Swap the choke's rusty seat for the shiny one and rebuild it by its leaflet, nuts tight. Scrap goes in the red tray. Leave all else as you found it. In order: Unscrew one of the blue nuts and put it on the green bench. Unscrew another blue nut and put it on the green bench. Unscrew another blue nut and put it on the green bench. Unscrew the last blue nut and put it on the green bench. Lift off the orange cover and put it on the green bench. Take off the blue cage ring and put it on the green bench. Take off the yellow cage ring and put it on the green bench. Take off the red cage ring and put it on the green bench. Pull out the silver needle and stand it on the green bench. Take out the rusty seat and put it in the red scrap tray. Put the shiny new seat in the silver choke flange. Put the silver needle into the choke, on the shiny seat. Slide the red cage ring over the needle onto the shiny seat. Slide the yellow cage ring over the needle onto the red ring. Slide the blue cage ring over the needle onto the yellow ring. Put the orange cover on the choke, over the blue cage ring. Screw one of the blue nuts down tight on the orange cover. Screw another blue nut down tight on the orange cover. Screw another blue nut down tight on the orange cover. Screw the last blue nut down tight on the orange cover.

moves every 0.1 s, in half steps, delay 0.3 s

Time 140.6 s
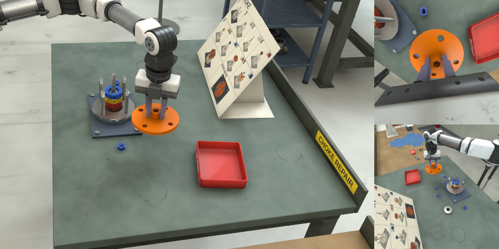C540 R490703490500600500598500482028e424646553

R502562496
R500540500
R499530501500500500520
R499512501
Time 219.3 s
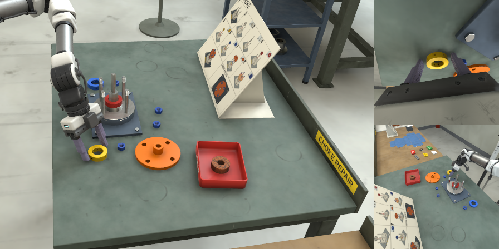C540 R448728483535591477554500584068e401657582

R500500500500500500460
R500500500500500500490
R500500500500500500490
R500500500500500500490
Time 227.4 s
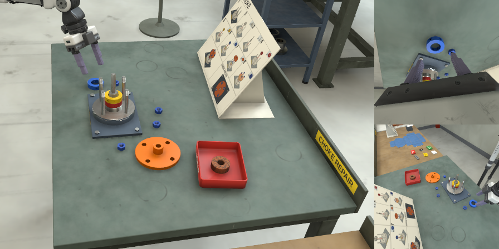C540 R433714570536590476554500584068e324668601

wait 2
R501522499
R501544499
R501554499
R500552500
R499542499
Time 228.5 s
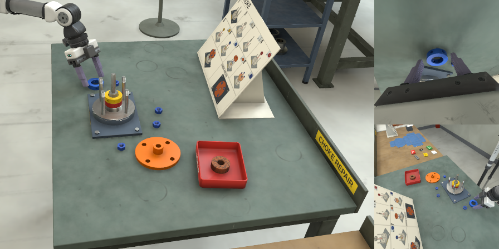C540 R434727570536590477554500584068e323674600

R499500499500500500460
R500500500500500500460
R500500500500500500460
hold
R500500500500500500460
R500500500500500500490
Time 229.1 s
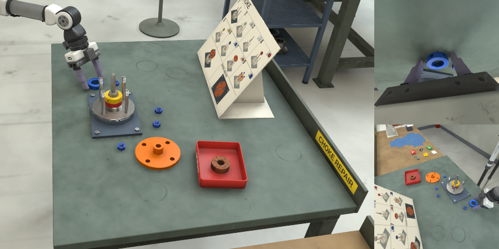C540 R434728570536590477554500584068e323675600

R500500500500500500490
R500500500500500500490
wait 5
R500478500
R501452499
R502420496
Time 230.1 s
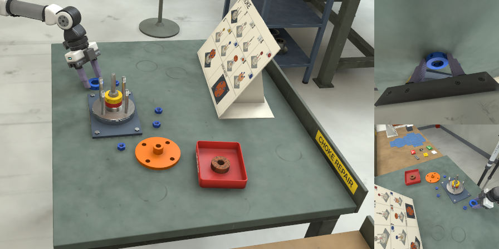C540 R434728570536590477554500584052e323675600

R505400490
R509390481
R515392472
R522400458500500500500
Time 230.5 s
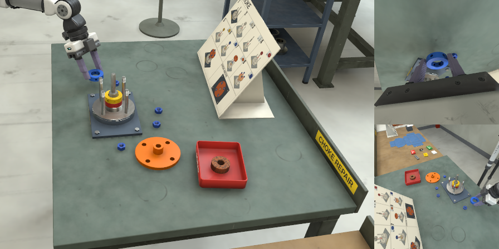C540 R434716569536591477554500584052e324670601

R529410443
R538426427e571454506
R545444416
R548464410
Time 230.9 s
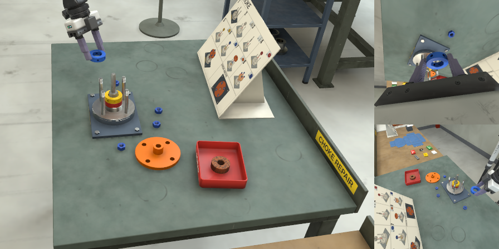C540 R438692560535591477554500584052e333654603

R548482410
R542496418
R534506433
R523512457
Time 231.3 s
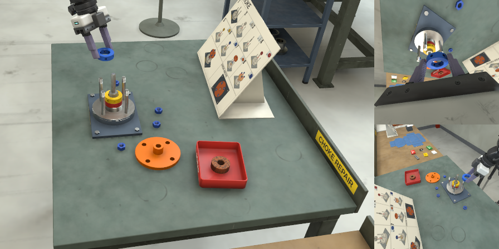C540 R448684542535591477554500584052e352646603

R511514476
R505510490
hold
hold
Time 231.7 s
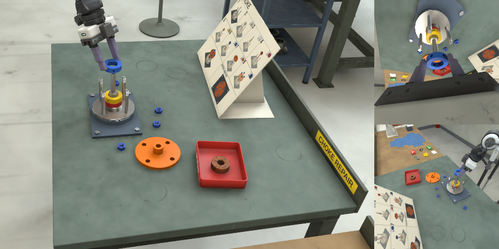C540 R453686532535591477554500584052e361644601

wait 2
R500518500
R500538500
R500554500
R499560501
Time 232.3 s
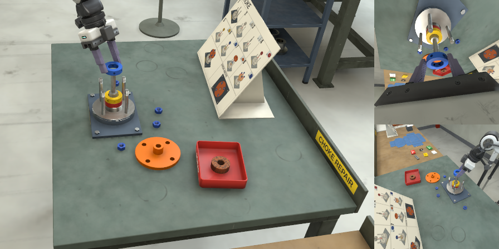C540 R454687531536591477554500584052e362644601

R500558500
R500554500
R499542499
R497530500
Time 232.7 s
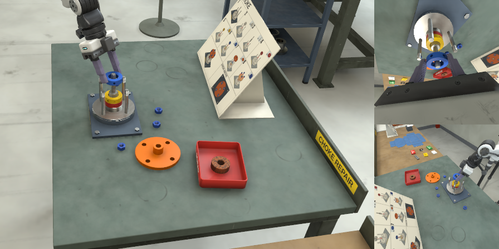C540 R454697531536591477554500584052e362649601

R499520501
R500514500
R500508500
hold
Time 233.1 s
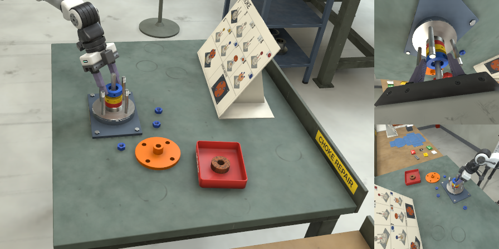C540 R454707531536591477554500584052e362654602

hold
R500500500
hold
hold
hold
R500500500500500500510
R500500500500500500507
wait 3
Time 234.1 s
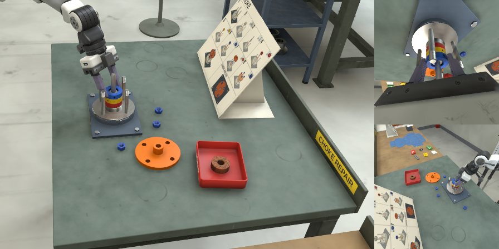C540 R454708531536591477554500584052e362654602

hold
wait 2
R500476500
R500450500
R501426499501504501500
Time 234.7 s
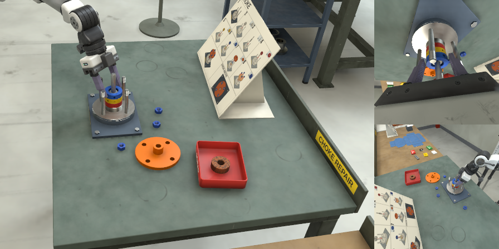C540 R454708531536591477554500584059e362654602

R506412492503512503489
R525414468505528509500
R546428444511544515500
R564456422514554515500
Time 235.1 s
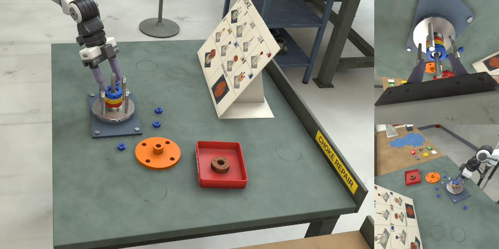C540 R454699531535591477555500584059e362650602

R573482411516554512500
R576502411518554511500
R577512413519554509500
R576528414520556506500
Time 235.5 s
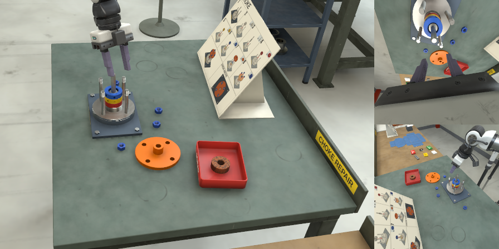C540 R462684520520595475576500565048e381640594

R574542418520556504500
R568562429521556502500
R559578440520552501500
R540584461517542498500
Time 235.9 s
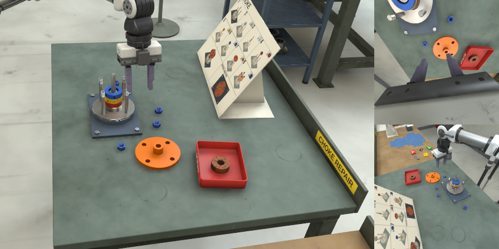C540 R478686501504598483596501529048e409638572

R525580480513530496500
R512564495507520496500
R504544499503510497500
R500524500501504499500
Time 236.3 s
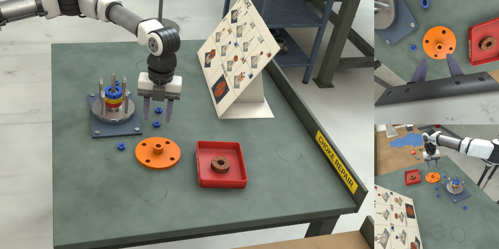C540 R490703488499600497599501489048e425645550

hold
hold
hold
hold
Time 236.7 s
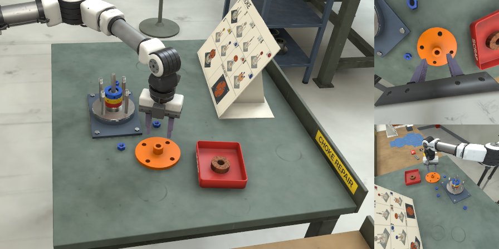C540 R491710487500600500598500483048e425648550

R501524499500502500500
R503548500
R500562500
R500560500
R500548500
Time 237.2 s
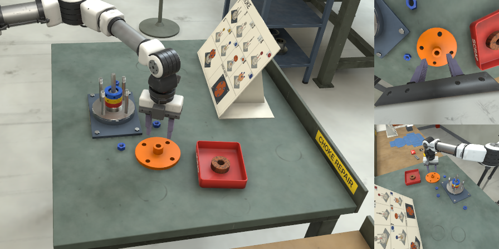C540 R492714487500600500598500482048e426651549

R500532500
R499516501
hold
R500500500
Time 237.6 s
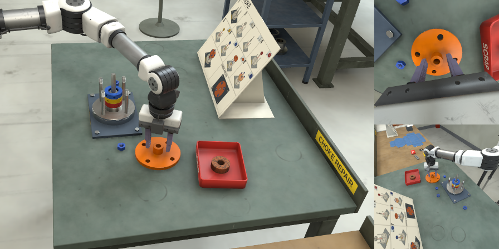C540 R492724487500600500598500482048e426655549

R500500500500500500460
R500500500500500500460
R500500500500500500460
hold
R500500500500500500467
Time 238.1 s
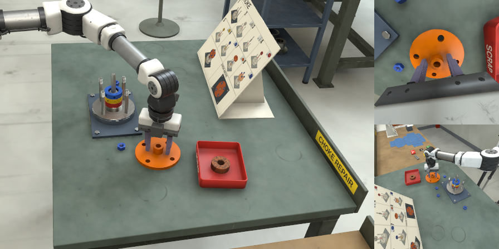C540 R492726487500600500598500482047e426656549

R500500500
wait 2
R500474500
R499442501
R495400507
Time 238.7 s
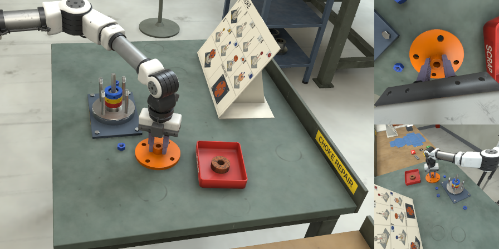C540 R492726487500600500598500482028e426656549

R487368515
R476362527
R466374540
R452394557
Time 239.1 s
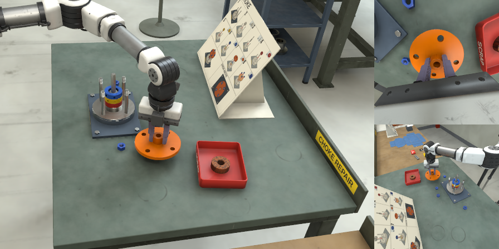C540 R490710489500600500598500482028e424647551

R440408571
R427428583e433472584
R421446589e423482587
R418466594e416488586
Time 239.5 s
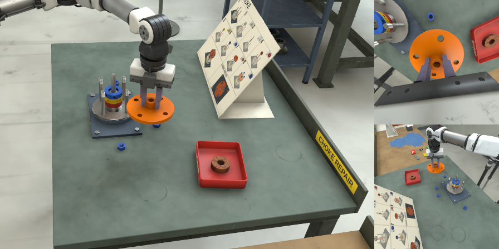C540 R483690498500600500598500481028e419638559

R420480593500498500500e409492581
R427492583e416502569
R439498567e427504554
R460504545e450506535
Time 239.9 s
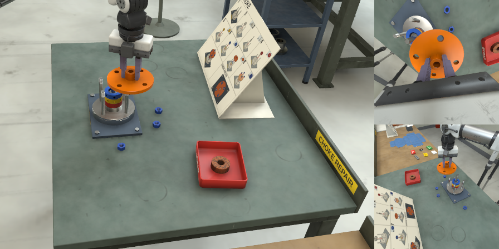C540 R464682519500600500598500482028e398633581

R476508527e469504520
R490504512
hold
hold
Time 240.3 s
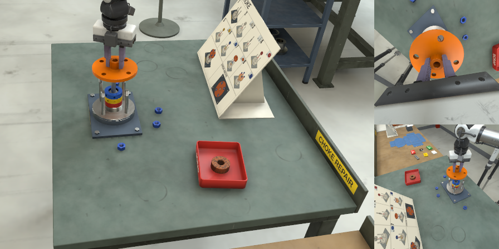C540 R455684530500600500598500482028e387635589

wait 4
R497504500
R499518501
R499524501
R500522500
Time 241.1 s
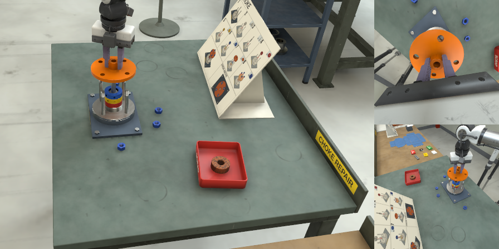C540 R455685530500600500598500482028e386636590

R499522499
R499522499
R499524501
R499522501
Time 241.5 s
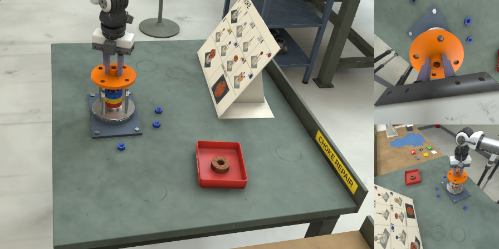C540 R455691531500600500598500482028e387638590

R499520499
R499520499
R499516499
R499510501
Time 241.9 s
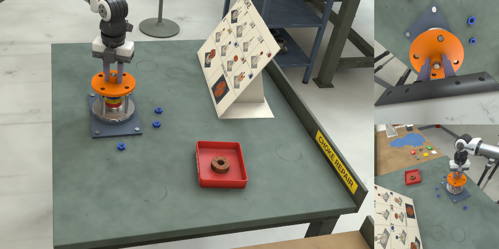C540 R455699531500600500598500482028e387642591

R499502501
hold
hold
R500492500
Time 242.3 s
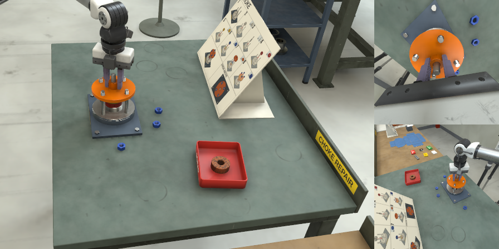C540 R455702531500600500598500482028e387644591

hold
hold
hold
R500500500500500500520
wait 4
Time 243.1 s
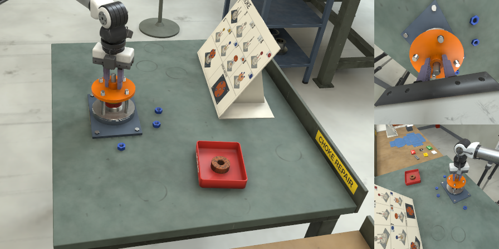C540 R455702531500600500598500482033e387644591

hold
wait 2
R499478499
R499454501500496500488
R498430515500478500500
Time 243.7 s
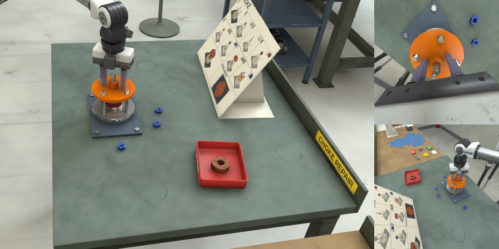C540 R455702531500600500598500482048e387644591

R497420532500458500500
R494444565500442500500
R492478594500430500500
R491506611499422501500
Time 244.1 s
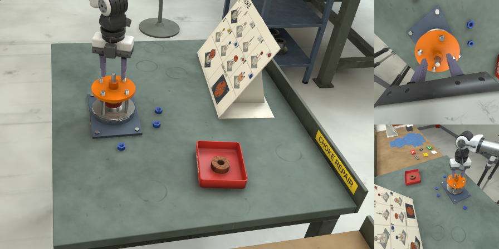C540 R455692533500600500600500493047e386639591

R491522611499420501500
R491542603500420500500
R492560592500422500500
R494578571500430500500
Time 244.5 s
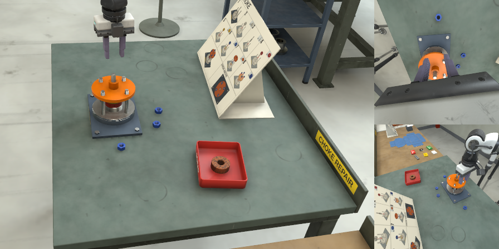C540 R453688552500600499590500544036e375634595

R495588551501440501500
R497584532503454500500
R499572517501468499500
R500554506501480499500
